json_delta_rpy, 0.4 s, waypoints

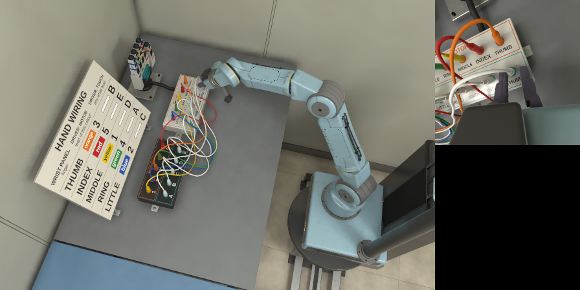R 704 -227 64, 63 -14 -77, -22 -98 -1, 20. Base. Camera 468 594 1296, 9 -43 -90, -97 -23 1

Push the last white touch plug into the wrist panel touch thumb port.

{"arm": {"position": {"x": -2.7, "y": 2.9, "z": 2.0}, "rotation": {"roll": 0.0, "pitch": -0.1, "yaw": 0.0}}}
